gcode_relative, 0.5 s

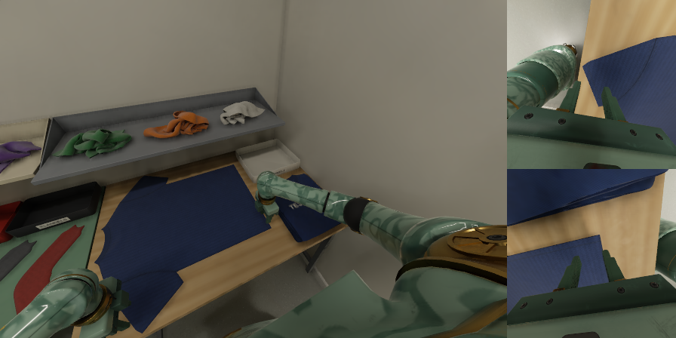R 450 -255 81, 0 -1 -100, -100 0 0, 40. L 318 248 125, 0 -1 -100, 100 0 0, 40. Base. Head -25 42. Camera 104 -35 722, 67 -31 -67, -42 -91 0

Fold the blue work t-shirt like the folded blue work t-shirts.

T1 G91 G1 X0.5 Y0.4 Z0.1
T2 G91 G1 X0.5 Y-0.3 Z-44.8
